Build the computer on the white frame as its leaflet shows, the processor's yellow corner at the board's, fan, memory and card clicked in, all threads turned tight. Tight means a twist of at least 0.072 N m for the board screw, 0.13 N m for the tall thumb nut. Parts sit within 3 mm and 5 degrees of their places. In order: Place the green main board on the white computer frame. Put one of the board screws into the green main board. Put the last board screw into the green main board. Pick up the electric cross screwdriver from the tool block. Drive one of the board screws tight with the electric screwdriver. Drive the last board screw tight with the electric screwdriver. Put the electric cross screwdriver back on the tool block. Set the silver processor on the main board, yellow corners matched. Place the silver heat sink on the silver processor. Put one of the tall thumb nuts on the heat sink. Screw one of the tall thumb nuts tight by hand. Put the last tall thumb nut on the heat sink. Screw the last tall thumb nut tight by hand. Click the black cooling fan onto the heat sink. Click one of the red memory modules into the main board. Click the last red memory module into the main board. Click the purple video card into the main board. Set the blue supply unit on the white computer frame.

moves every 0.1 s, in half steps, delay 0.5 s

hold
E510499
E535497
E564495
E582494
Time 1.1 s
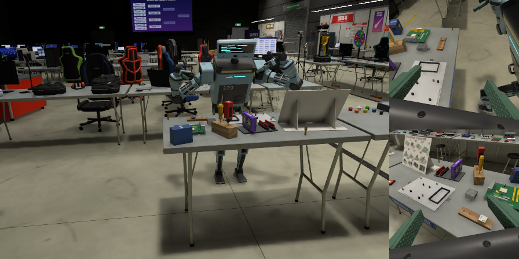C518 R497579833560536429429482432110e454629905 L628567842416549479489522597110e716600877

E578494
E554495
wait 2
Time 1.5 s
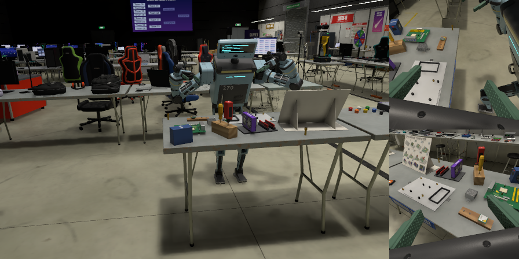C518 R497579833560536429429482432110e454629905 L628567842416549479489522597110e716600877

hold
hold
hold
hold
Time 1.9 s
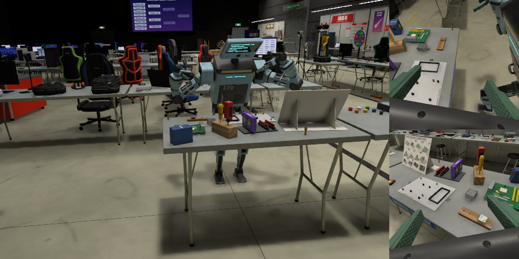C518 R497579833560536429429482432110e454629905 L628567842416549479489522597110e716600877

hold
R500490500e502494494 L500490500e499490502
R499474502e502482488 L499474502e501472504
R499458502498500499500e501468485 L499458502498500499500e501458504
R500448500e496458486 L499448502e497450501
R500448500e496454486 L499446502e497450501
R500454500e500458489 L500452500e498454506
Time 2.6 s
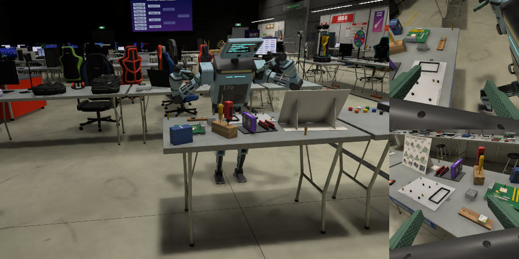C518 R497579833560536429429482432110e454628905 L628566842416549479489522597110e716599877

R500462500e504464495 L501464498e498460512
R501476498e512474502 L501478498e502470520
R501494498502500501500e511488504 L501494496502500501500e500486517
hold
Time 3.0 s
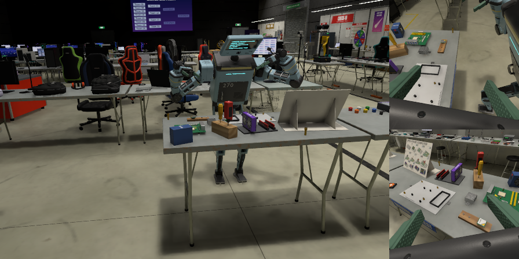C518 R497569833560535428429482432110e453620901 L628556843416549478489523597110e716589877

hold
R500498500
hold
hold
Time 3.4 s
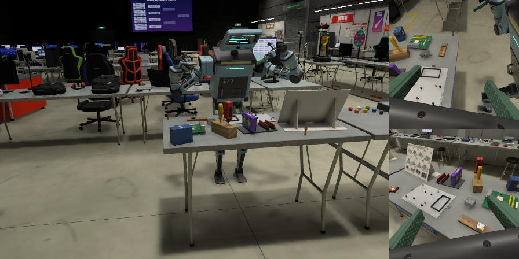C518 R497562833560535428429482432110e455614901 L628549843416549479489523597110e716582880

B500498500
B501495500
B502492500
B503489500
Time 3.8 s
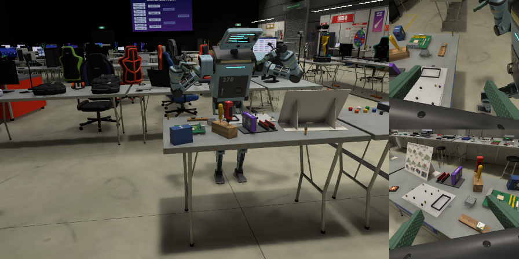C518 R497563833560536429429482432110e455614901 L628550842416549479489522597110e716583880

L498500499 B503485500
B504482500
B505480500
B505478500
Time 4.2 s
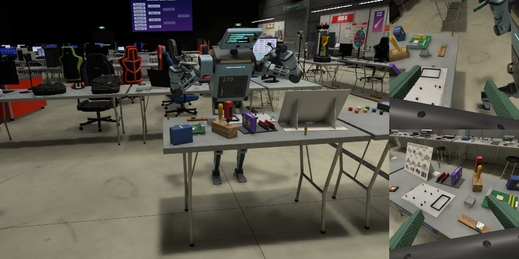C518 R494563832560536428429482432110e453614901 L626550841416549479489522597110e714583879

B505475500
B506472500
B507470501
B507468501
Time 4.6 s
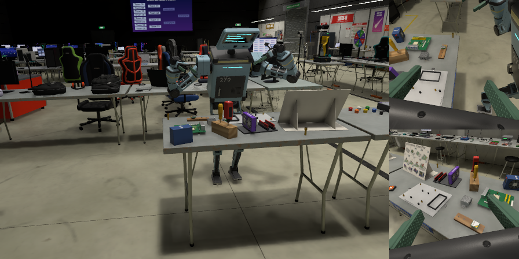C518 R488563829560536428429482432110e446614898 L619550839416549479489522597110e707583877

B507466500
B508465500
B508463500
B508462500
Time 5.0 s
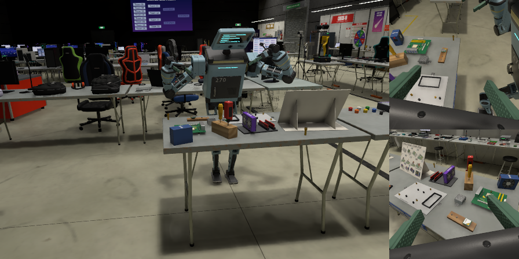C518 R476563825560536429429482432110e435614894 L607550835416549479489522597110e695582873

B509462500
B509462500
B509461500
B508461501
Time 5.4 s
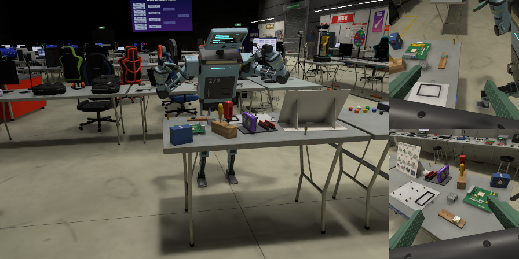C518 R460563819560536429429482432110e420614888 L591550829416549479488522597110e680582867

B508461501
B508462500
B509463500
B509464500
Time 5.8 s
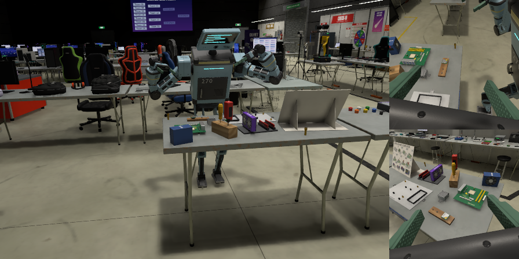C518 R445563814560536429429482432110e403614882 L576550824416549479488522597110e664582861

B508465500
B507466500
B506468500
B506471500
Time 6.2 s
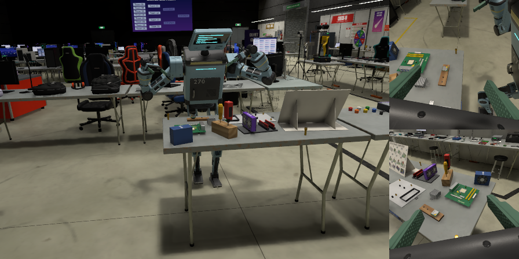C518 R429563808560536429429482431110e387614876 L560550818416549479488522597110e648582856

B506473501
B506475501
B505478500
B504481500
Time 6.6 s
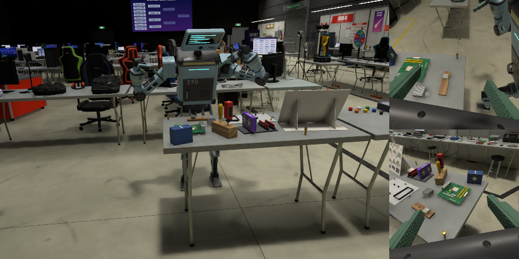C518 R413563802560536429429482431110e373614871 L544550812416549479488522597110e633582851

B504483500
B503486500
B502489500
B502493500
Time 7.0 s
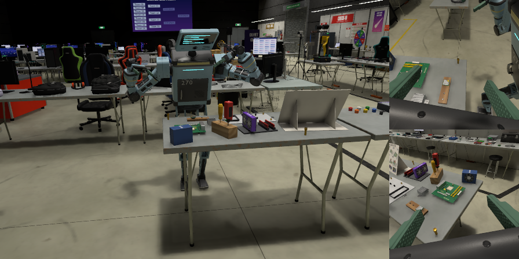C518 R404563799560536429430482431110e362614867 L535550809416549479488522597110e623582847

B501496500
hold
hold
hold
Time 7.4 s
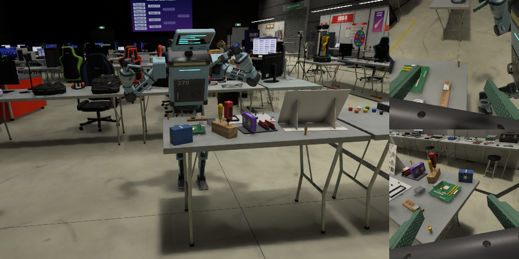C518 R398563796560536429430482431110e356614865 L529550807416549479488522597110e617582845

hold
hold
L492510474501492498460
L487522448503482499460
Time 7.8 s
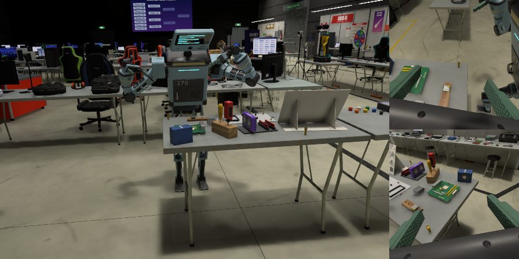C518 R397563796560536429430482431110e355614865 L528550807416549479488522597110e616582845

L481530434505474498460
L483534430505468498460
L484536431506464496463
L486538433506464496500
L485538435505464498500
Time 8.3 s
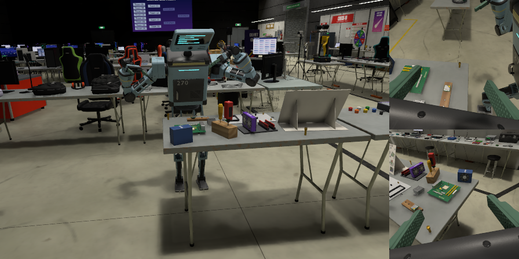C518 R397563796560536429430482431110e355614865 L527551803417550475484521596099e615583843

L485540435505462498500
L486540438507462498500
L488540438506464500500
L488542438506464500500
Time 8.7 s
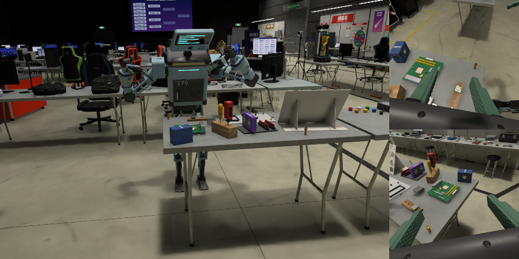C518 R397563796560536429430482431110e355614865 L523560786428555457459517590041e612583838

L487544440506462500500
L487544440506462500500
L489546441508464501500
L489548441508464501500
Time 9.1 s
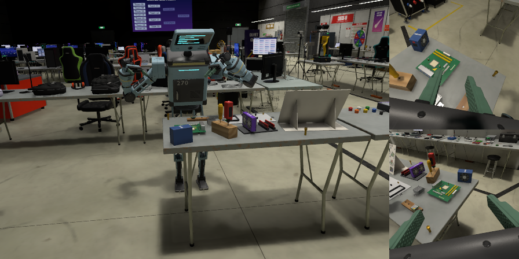C518 R397563796560536429430482431110e355614865 L521568774441558444439514578041e607584832

L489550441506464500500
L487552442506464502500
L487554442508464503500
L487558440508464503500
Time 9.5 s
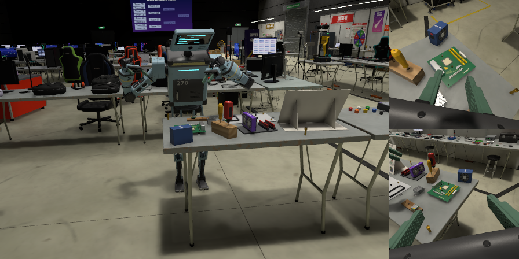C518 R397563796560536429430482431110e355614865 L518578761458561433420510559041e598588825

L487562440507464505500
L487570440505464504500
L487574440505464504500e441516481
L487582442505466504500e451498478
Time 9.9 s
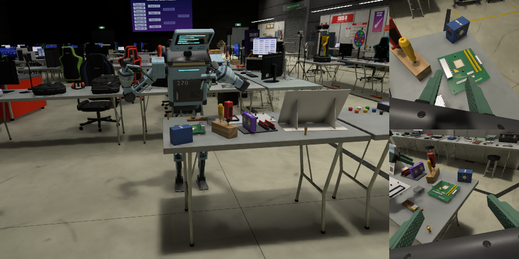C518 R397563796560536429430482431110e355614865 L515591746479565427406506533041e587592818

L485584446505470504500e459480477
L488580455505478504500e469476480
L489574464503486503500e474480484
L492564474501492503500e481486489
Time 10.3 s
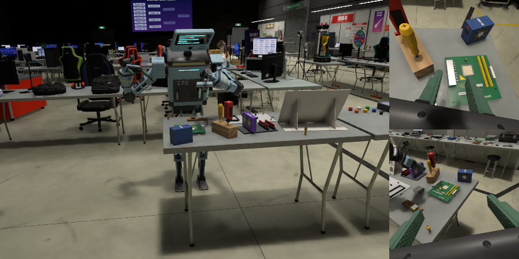C518 R397563796560536429430482431110e355614865 L513604735494568427401503511041e574596813

L495548483499496502500e488490492
L499526491e495494496
L501510498
hold
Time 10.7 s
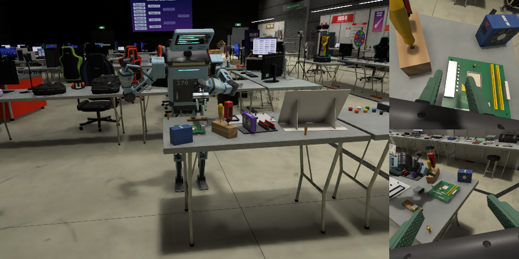C518 R397563796560536429430482431110e355614865 L510621724507571430400501490041e566592809

hold
L504518499502498501500
L508536501e502504501
L507546498e501500498
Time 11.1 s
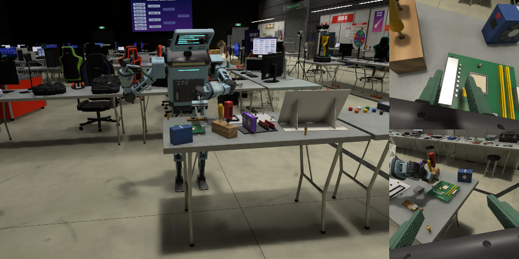C518 R397563796560536429430482431110e355614865 L509630720509570430401500487041e565591808

L505544493e496504501
L500536494
L499528496
L501516498
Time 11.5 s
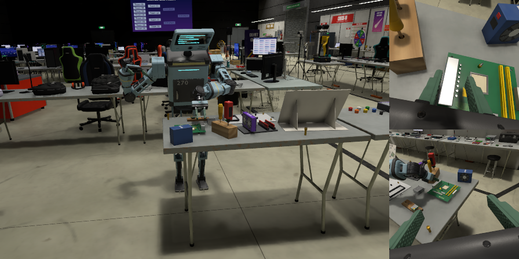C518 R397563796560536429430482431110e355614865 L510633721509571430401500487041e565592808

hold
hold
hold
L498500499500500500460
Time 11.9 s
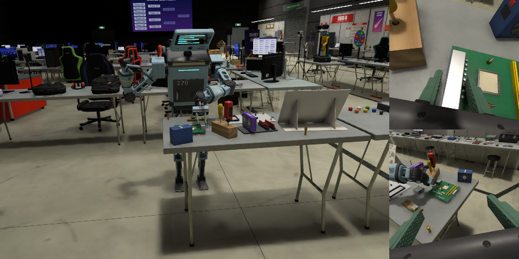C518 R397563796560536429430482431110e355614865 L511642719509571430401500487041e563593809

hold
hold
hold
hold
hold
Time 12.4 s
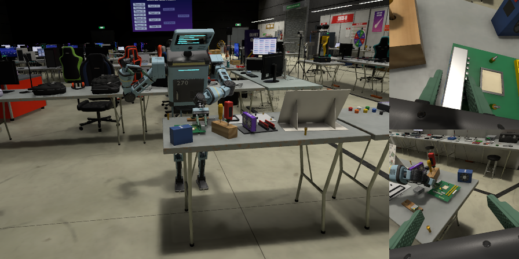C518 R397563796560536429430482431110e355614865 L511643719509571430401500487041e563594809

L500496500
L500490500
L500482500
L500472500
L499468502
L499462502
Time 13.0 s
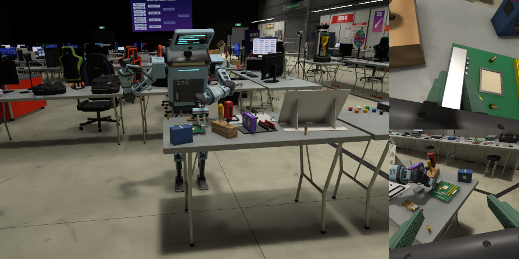C518 R397563796560536429430482431110e355614865 L511643719509571430401500487027e563594809

L501452509
L506442524
L521442543
L539448563
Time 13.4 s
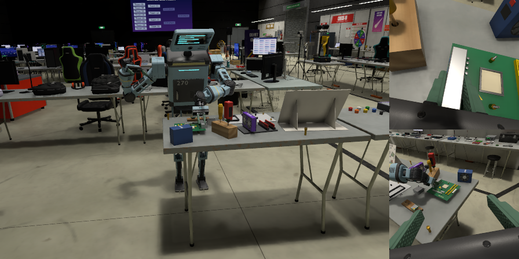C518 R397563796560536429430482431110e355614865 L511637719510571430401501487027e564592808

L558460574e587486531
L572470577e592486539
L578478573
L581482571
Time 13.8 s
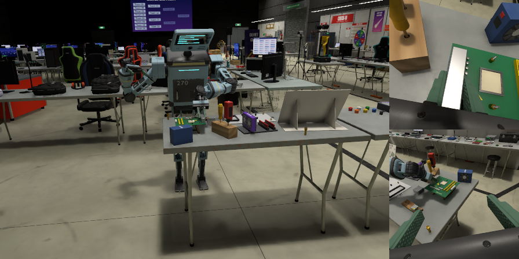C518 R397563796560536429430482431110e355614865 L513627724510571430401501487027e570588808

L583486570
L586490567
L589492566e581482578
L588494563e576476585
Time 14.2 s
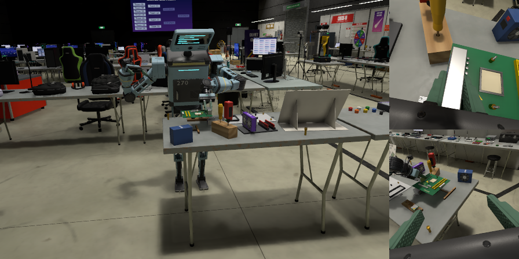C518 R397563796561536429430482431110e355614865 L529619742509571430401500487027e589585817

L589496560e571476593
L592498558e565474602
L592500558e558470606
L592502556e549464611
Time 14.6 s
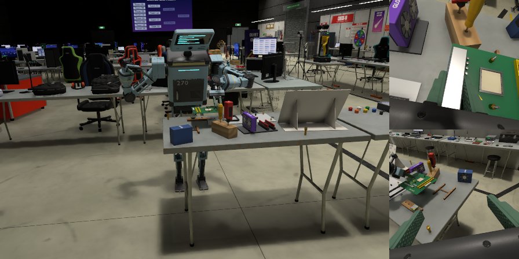C518 R397563796561536429430482431110e355614865 L545618755509571430401500487027e607583832

L594502553
L594502551
L593508550
L595508544
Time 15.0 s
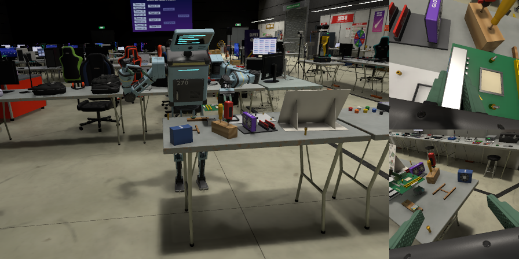C518 R397563796561536429430482431110e355614865 L568618770509571430401500487027e622577854

L598510541
L598514540
L598520535
L594526527
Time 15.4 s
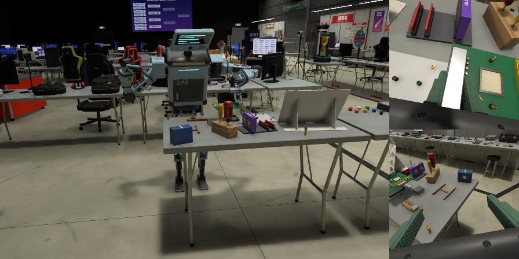C518 R397563796561536429430482431110e355614865 L588619781509571430401500487027e628568878

L583534517
L566542507
L543544498499500502500
L520540497
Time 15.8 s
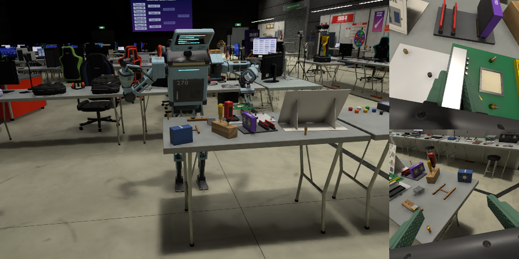C518 R397563796560536429430482431110e355614865 L608622788509571430401500487027e628559896

L507526498
L500512500
hold
hold
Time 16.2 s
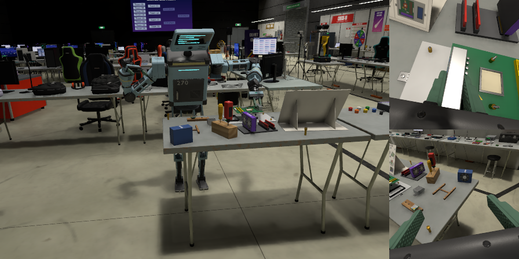C518 R397563796560536429430482431110e355614865 L622632790509571430401500487027e627558897

hold
L513498500
L526500499
L539502497
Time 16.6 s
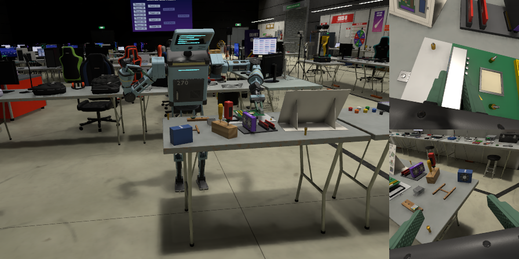C518 R397563796560536429430482431110e355614865 L623635790509571430401500487027e628559896

L544502495
L546504495
L542504496497498501500
L529506497
L515508499
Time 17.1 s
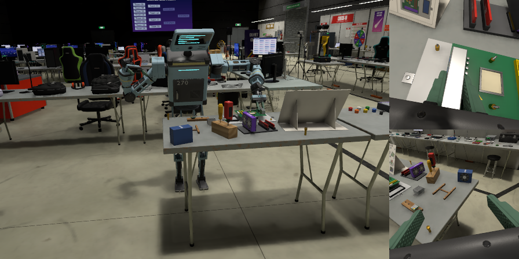C518 R397563796560536429430482431110e355614865 L629636790509571430401500487027e628559895

L504504499
hold
hold
hold
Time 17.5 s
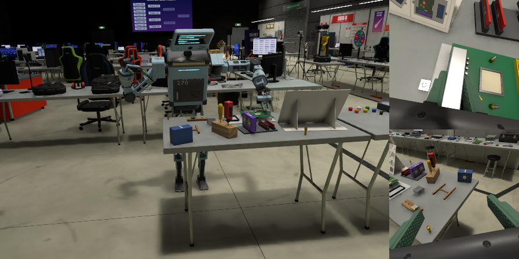C518 R397563796560536429430482431110e355614865 L638638789510571430401500487027e628560894

hold
L497502501
L497506501
L497508501
L497508501
L497508501
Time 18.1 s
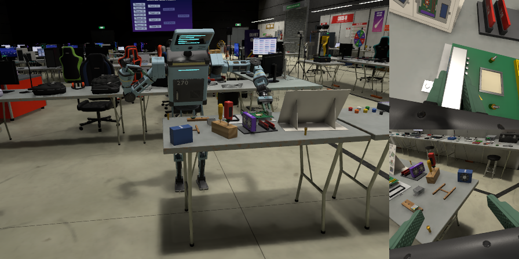C518 R397563796560536429430482431110e355614865 L638639789510571430401500487027e628560894

L497508501
L497504501
hold
hold
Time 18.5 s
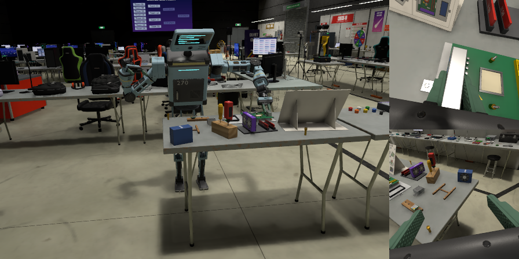C518 R397563796560536429430482431110e355614865 L638641789510571430401500487027e628561893

L500502500500500500512
hold
hold
hold
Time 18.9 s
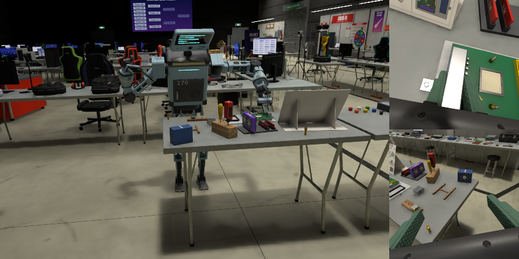C518 R397563796560536429430482431110e355614865 L638642789510571430401500486027e628561893

L497494501
L497480501
L500466500
L502460501e500492519
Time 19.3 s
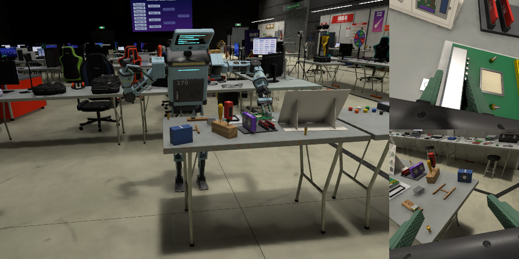C518 R397563796560536429430482431110e355614865 L638642789510571430401500486039e628562892

L500456500
L498452499
L479458499503506499500
L444470497506514500500
L420480497511522500500
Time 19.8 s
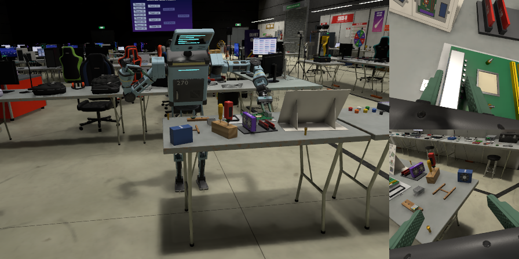C518 R397563796560536429430482431110e355614865 L638637789510571430401500486039e628560895

L410486497515528501500
L409492499517532500500
L413496501516534497500
L415498501516534497500
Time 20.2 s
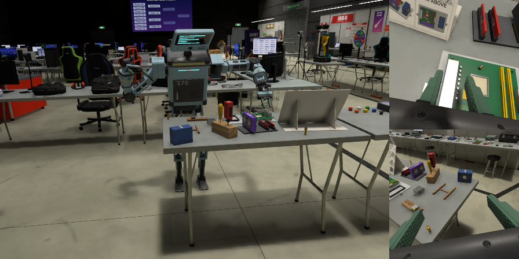C518 R397563796560536429430482431110e355614865 L634627789508571430401501490039e627557898

L417498500516534497500
L419500501516534497500
L421500501517534495500
L423502500515532493500
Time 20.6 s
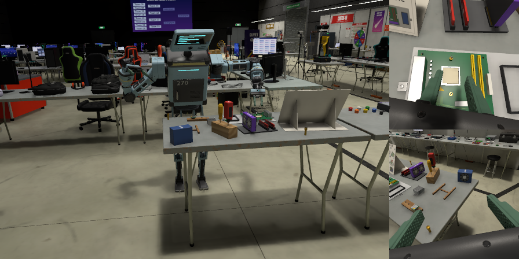C518 R397563796560536429430482431110e355614865 L612625788492580440401501515039e628559894

L425502501513532492500
L425504503513534492500
L425504501514534490500e493522436
L428504500512532490500
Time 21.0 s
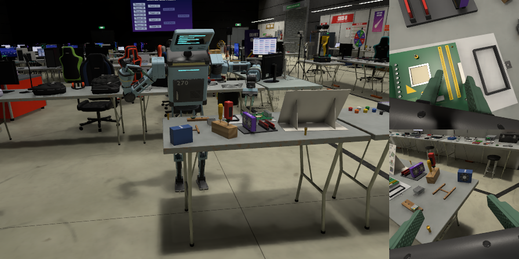C518 R397563796560536429430482431110e355614865 L594624788481587454408500539039e629564886

L428504500512532490500
L427508502512534490500
L427508502511534487500
L428510500509532486500
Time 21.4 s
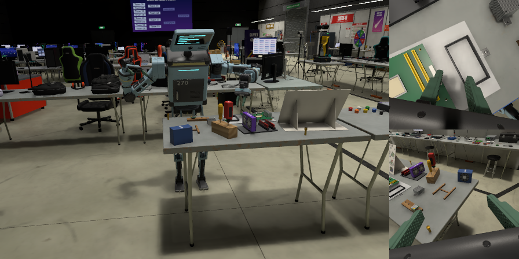C518 R397563796560536429430482431110e355614865 L580625788477591467419500559039e627570873

L426510499509532486500
L426510499509534486500
L426514499507534486500
L424518498505532485500
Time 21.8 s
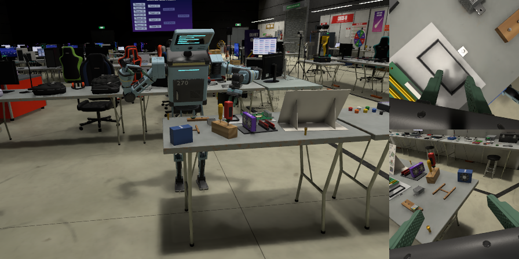C518 R397563796560536429430482431110e355614865 L564626788478596482436500577039e623575857

L420518497505532485500e435510421
L420522497503532486500
L425528496503528486500
L437532499501520490500
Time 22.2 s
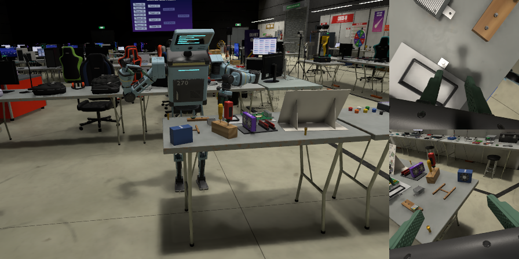C518 R397563796560536429430482431110e355614865 L545629788487599494461500592039e613580839

L449530499500512494500
L468524499501506498500
hold
L498502499
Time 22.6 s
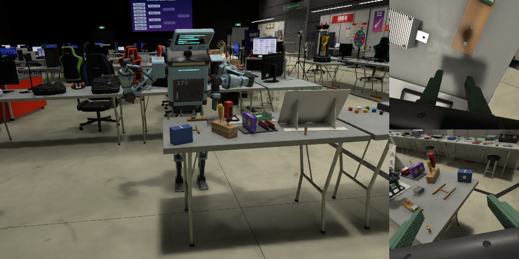C518 R397563796560536429430482431110e355614865 L528634787497600500483500599039e598583823

hold
hold
L494518498500500500483
L492534499
